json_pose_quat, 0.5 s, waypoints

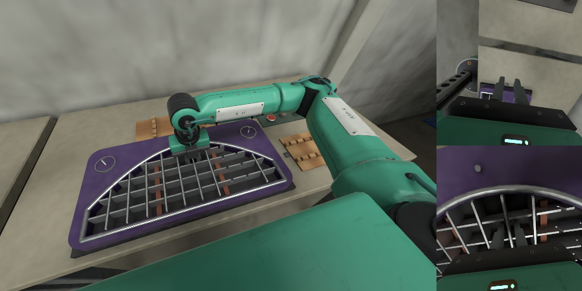R 445 -31 891, -1 0 -100, 0 -100 0, 22. L 414 483 1106, 0 0 -100, 100 0 0, 22. Base. Head -17 50. Camera 128 -20 1345, 61 -19 -77, -29 -96 0
{"right": {"position": [0.445, -0.031, 0.891], "rotation": [0.002, -1.000, 0.000, 0.004], "gripper": 0.022}, "left": {"position": [0.414, 0.483, 1.106], "rotation": [0.001, 0.706, 0.708, 0.001], "gripper": 0.022}, "base": [0.000, 0.000, 0.000], "head": [-0.296, 0.874]}

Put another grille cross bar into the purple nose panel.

{"right": {"position": [0.446, -0.062, 0.941], "rotation": [0.004, -1.000, -0.003, 0.004]}, "left": {"position": [0.414, 0.482, 1.107], "rotation": [-0.002, 0.707, 0.707, 0.001]}}
